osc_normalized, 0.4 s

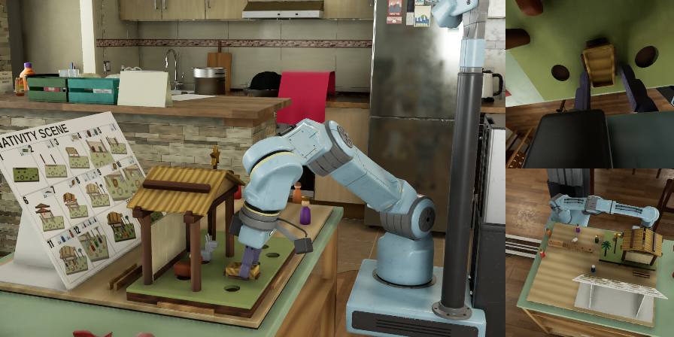R 303 626 53, 24 0 -97, 0 -100 0, 41. Base. Camera -1 1565 446, 29 -93 -21, -95 -30 0

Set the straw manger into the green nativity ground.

[0.004, 0.008, 0.005, 0.000, 0.000, 0.000, -0.18, 0.000, 0.000, 0.000]
